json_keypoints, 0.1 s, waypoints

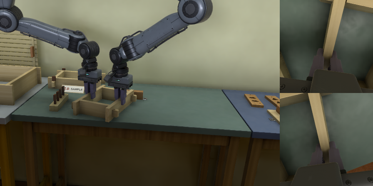R 112 -207 47, 11 -2 -99, -26 -97 -1, 15. L 152 -65 47, 5 -2 -100, -25 -97 1, 15. Base. Camera -1070 -368 484, 95 6 -31, 9 -99 6
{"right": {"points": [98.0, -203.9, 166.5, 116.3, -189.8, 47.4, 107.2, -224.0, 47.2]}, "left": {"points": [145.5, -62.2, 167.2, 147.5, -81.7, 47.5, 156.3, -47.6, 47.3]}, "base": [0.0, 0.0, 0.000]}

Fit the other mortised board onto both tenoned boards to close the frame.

{"right": {"points": [98.3, -199.8, 166.1, 116.7, -185.9, 47.9, 111.7, -205.2, 46.6]}, "left": {"points": [143.8, -67.7, 166.9, 145.7, -86.6, 48.0, 150.7, -67.3, 46.7]}}
